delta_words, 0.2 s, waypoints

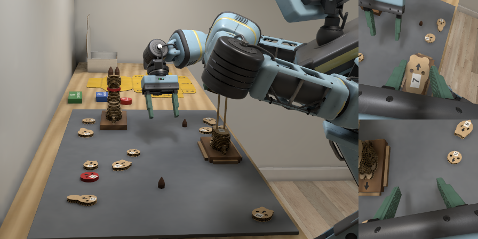R -31 410 1378, 17 82 -55, -95 0 -30, 70. L 116 293 1298, -17 78 60, 96 1 27, 44. Base. Camera 515, 1 30 96, 100 -4 0

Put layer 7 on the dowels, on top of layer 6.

R right 0 tipaway 0 L right 21 down 1 away 17 tipaway 1 cw 7 close 9 B500500500
